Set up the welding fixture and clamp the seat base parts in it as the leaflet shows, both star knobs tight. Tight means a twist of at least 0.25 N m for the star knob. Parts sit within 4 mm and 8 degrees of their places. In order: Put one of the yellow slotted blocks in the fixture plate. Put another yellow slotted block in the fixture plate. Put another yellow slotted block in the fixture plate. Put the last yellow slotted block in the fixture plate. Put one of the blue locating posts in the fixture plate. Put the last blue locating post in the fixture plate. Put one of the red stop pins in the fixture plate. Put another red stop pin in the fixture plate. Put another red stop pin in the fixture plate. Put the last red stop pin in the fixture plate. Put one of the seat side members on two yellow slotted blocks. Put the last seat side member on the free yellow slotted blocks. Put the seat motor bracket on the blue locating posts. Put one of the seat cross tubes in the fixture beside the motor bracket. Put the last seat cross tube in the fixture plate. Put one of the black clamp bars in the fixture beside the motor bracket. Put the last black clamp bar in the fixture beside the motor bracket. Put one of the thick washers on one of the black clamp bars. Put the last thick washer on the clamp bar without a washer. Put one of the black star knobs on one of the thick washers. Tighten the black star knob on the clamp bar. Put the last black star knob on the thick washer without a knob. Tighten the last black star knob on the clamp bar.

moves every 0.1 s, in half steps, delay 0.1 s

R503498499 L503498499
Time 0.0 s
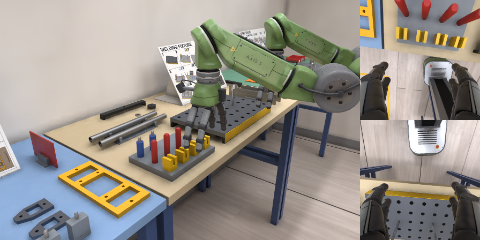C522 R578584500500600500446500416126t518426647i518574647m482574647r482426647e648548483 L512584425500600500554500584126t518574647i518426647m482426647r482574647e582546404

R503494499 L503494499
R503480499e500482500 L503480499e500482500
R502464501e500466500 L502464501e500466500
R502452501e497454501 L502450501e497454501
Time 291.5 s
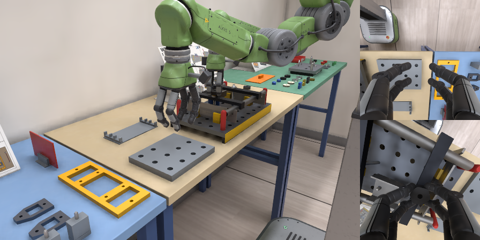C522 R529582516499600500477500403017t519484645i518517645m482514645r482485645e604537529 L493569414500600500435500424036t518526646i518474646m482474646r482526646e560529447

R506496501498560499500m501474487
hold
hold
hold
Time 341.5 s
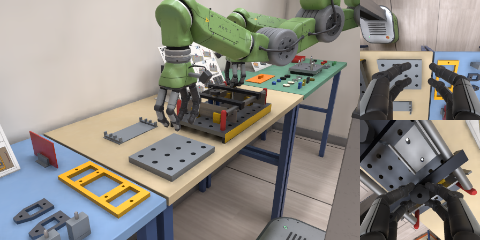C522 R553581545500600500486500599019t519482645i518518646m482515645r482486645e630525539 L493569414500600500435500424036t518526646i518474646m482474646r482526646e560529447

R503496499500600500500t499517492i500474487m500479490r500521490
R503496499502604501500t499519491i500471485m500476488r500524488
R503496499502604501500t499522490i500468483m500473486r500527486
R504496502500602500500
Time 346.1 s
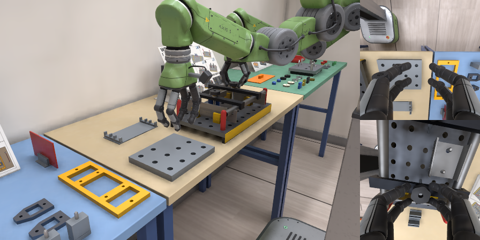C522 R553581545500600500408500540036t519474646i518526646m482526646r482474646e626543540 L493569414500600500435500424036t518526646i518474646m482474646r482526646e560529447

R504498502500398500500
R504498502500398500500
R503500499500398500500
R503500499500398500500
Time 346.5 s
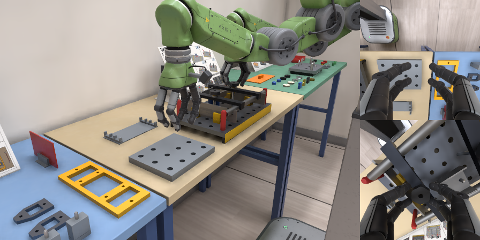C522 R553581545500600500407500464036t519474646i518526646m482526646r482474646e627540540 L493569414500600500435500424036t518526646i518474646m482474646r482526646e560529447

R502498501500398500500
R502498501500398500500
R502498501500398500500
R504498500500400500500
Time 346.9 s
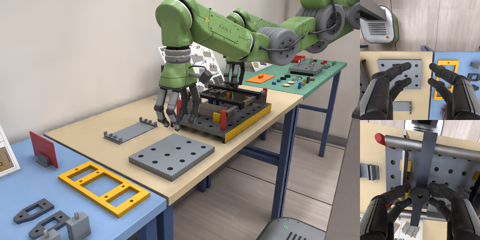C522 R553581545500600500460500409036t519474646i518526646m482526646r482474646e628537539 L493569414500600500435500424036t518526646i518474646m482474646r482526646e560529447

R504498500500398500500
R502500501500398500500
R503500499500398500500
R504498502500398500500
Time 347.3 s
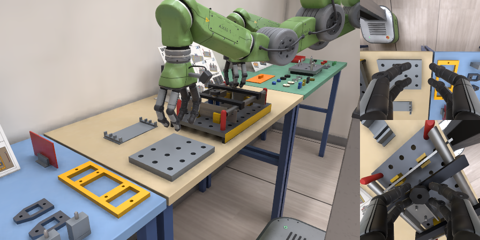C522 R553581545500600500536500407036t519474646i518526646m482526646r482474646e629533539 L493569414500600500435500424036t518526646i518474646m482474646r482526646e560529447

R504498502500400500500
R503498499500398500500
R503500499500398500500
R504500500500398500500
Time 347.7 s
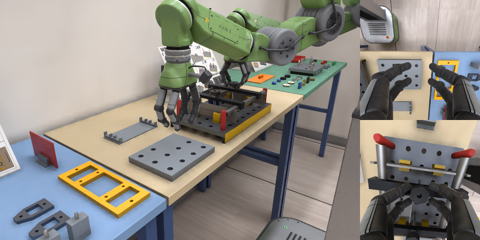C522 R553581545500600500591500459036t519474646i518526646m482526646r482474646e629530539 L493569414500600500435500424036t518526646i518474646m482474646r482526646e560529447

R504498502499398502500
R502498501499400502500
R502498501500398500500
R503498499500398500500e498494499
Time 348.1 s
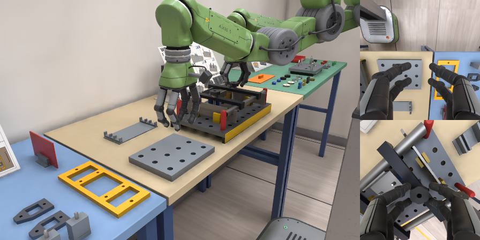C522 R553581545500600500594500534036t519474646i518526646m482526646r482474646e630527539 L493569414500600500435500424036t518526646i518474646m482474646r482526646e560529447

R504498500500398500500e500502500
R504498502500398500500
R502498501500398500500e498502499 Le500498500
R503500499500398500500
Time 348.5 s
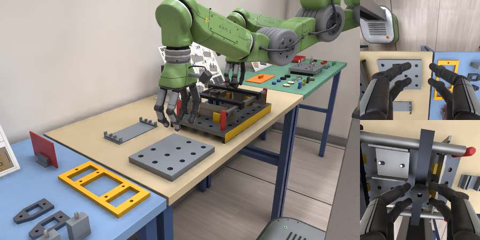C522 R553581545500600500543500590036t519474646i518526646m482526646r482474646e630526539 L493569414500600500435500424036t518526646i518474646m482474646r482526646e560529447

R503500499500398500500
R504498502500414500500
R504498502499454502500
hold
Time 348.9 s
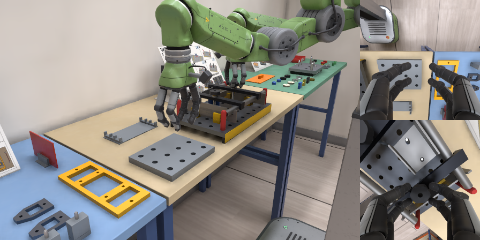C522 R553581545500600500477500597036t519474646i518526646m482526646r482474646e630524539 L493569414500600500435500424036t518526646i518474646m482474646r482526646e560529447

hold
hold
Rt500504500i500497500m500496500r500504500
Rt500509500i500491500m500490500r500509500
Rt500511500i500489500m500489500r500511500
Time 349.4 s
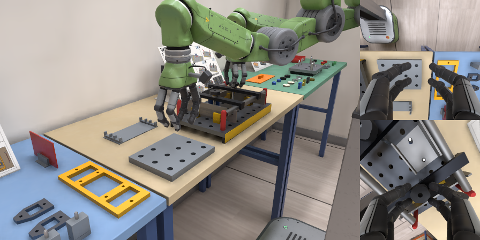C522 R553581545500600500475500597033t518476646i518525646m482524646r482476646e630524539 L493569414500600500435500424036t518526646i518474646m482474646r482526646e560529447

Rt500511500i500489500m500488500r500511500
Rt500502499i500497499m500497499r500503499
Rt500509495i500486494m500486494r500512494
Rt500515492i500477489m500478488r500521489
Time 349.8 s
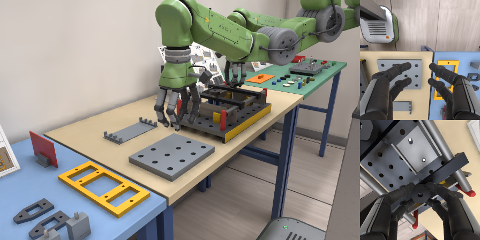C522 R553581545500600500475500597022t519482647i518519647m482517647r482483647e630524539 L493569414500600500435500424036t518526646i518474646m482474646r482526646e560529447

Rt500516492i500477489m500478489
Rt499516493i500476489m500478490r500522490
Rt499514494i500478490m500481491r500520491
hold
Rt499516493i500475489m500478490r500523489
R503498499500516500500t499519491i500472486m500475487r500526486
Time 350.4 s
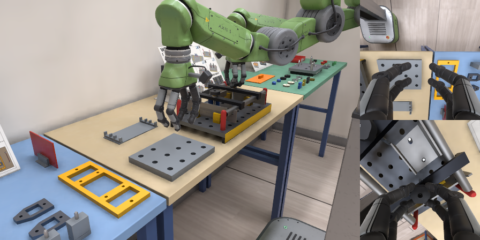C522 R553581545500600500476500597018t519484645i518518645m482515645r482485645e631524539 L493569414500600500435500424036t518526646i518474646m482474646r482526646e560529447

R503498499500554500500t499521490i500469484m500472485r500529485
R504496500500588500500t500517492i500475488m500478489r500523489
R504496500500600500500t500515494i500477490m500480491r500521491
R504498502500602500500t499517492i500474487m500476488r500524488
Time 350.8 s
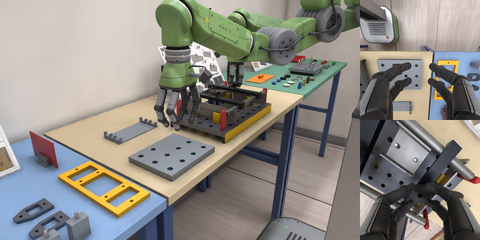C522 R553581545500600500513500599017t519484645i518517645m482514645r482485645e630526539 L493569414500600500435500424036t518526646i518474646m482474646r482526646e560529447

R504498502500602500500t499520491i500471485m500473486r500527486
R504498502500604500500t499521490i500469484m500472485r500529485
R504498502500602500500i500470484r500529484
R504498502500602500500
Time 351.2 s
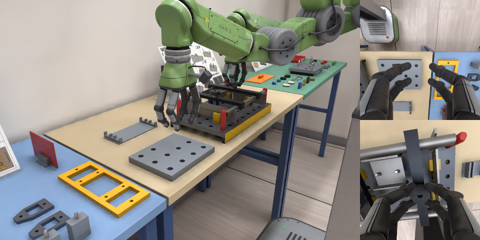C522 R553581545500600500579500562017t519484645i518517645m482514645r482485645e630530539 L493569414500600500435500424036t518526646i518474646m482474646r482526646e560529447

R504496500500602500500
R506496501500602500500
R505498502500602500500
R506498501500602500500
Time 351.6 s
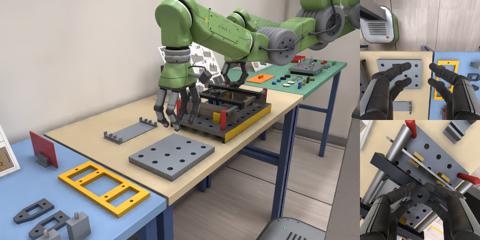C522 R553581545500600500599500489016t519484645i518516645m482514645r482485645e629534539 L493569414500600500435500424036t518526646i518474646m482474646r482526646e560529447

R506496501500602500500
R506496501498602499500
R506498501498602499500
R506498501500602500500
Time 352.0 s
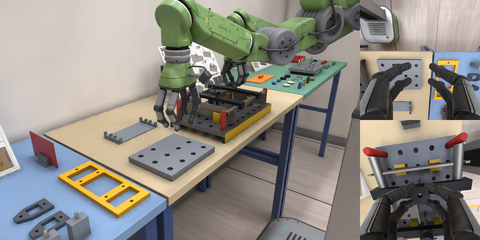C522 R553581545499600500563500422016t519484645i518516645m482514645r482485645e628538540 L493569414500600500435500424036t518526646i518474646m482474646r482526646e560529447

R506496501500602500500
R507496499498602499500
R507498499498604499500e497502501
R507498499500588500500
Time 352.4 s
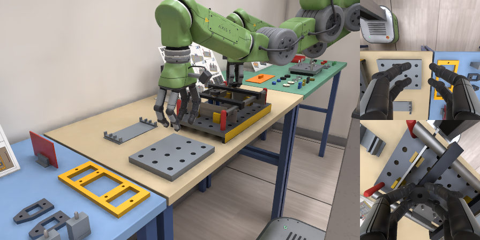C522 R553581545500600500491500400016t519484645i518516645m482514645r482485645e627542540 L493569414500600500435500424036t518526646i518474646m482474646r482526646e560529447

R507496499500546500500
hold
hold
R507496499500544500500
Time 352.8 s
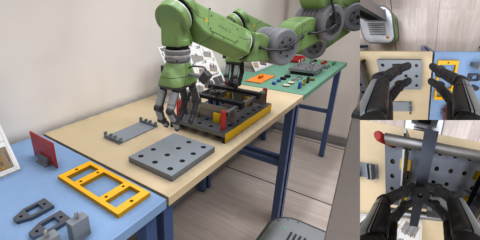C522 R553581545500600500452500412016t519484645i518516645m482514645r482485645e627542540 L493569414500600500435500424036t518526646i518474646m482474646r482526646e560529447

R507498499500582500500e496500498
R507496499500558500500 Le498504499
R507496499500520500500
hold
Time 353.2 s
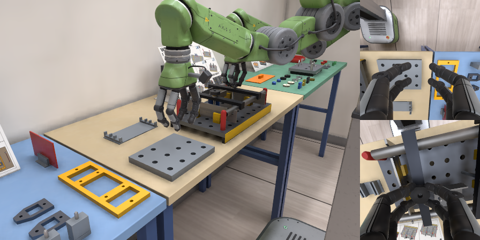C522 R553581545500600501423500437016t519485645i518517645m482514645r482485645e627542540 L493569414500600500435500424036t518526646i518474646m482474646r482526646e560529447

hold
R507496499499544502500e500496500
R507496499499582502500
R505496498500560500500
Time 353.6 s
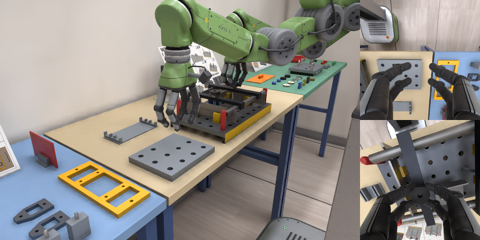C522 R553581545500600500414500449016t519485645i518517645m482514645r482486645e627542540 L493569414500600500435500424036t518526646i518474646m482474646r482526646e560529447

hold
Ri501470484m501472485r501528485
hold
R505496498500508500500
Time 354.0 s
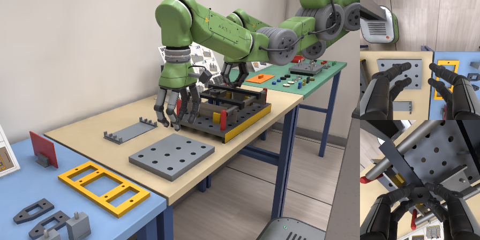C522 R553581545500600500404500473016t519485645i518516645m482514645r482486645e626543540 L493569414500600500435500424036t518526646i518474646m482474646r482526646e560529447

R505498498500546500500e502492501 Le498502499
R505498498499578502500
R505496498499558502500
R505496498500522500500
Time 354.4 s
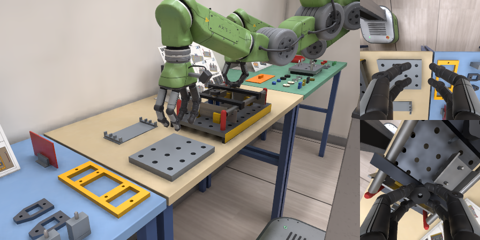C522 R553581545500600500400500508016t519485645i518516645m482515645r482486645e627542540 L493569414500600500435500424036t518526646i518474646m482474646r482526646e560529447

Ri501470484m501471485r501527486
hold
R505496498500510500500
R505498498500548500500
R505498498500580500500
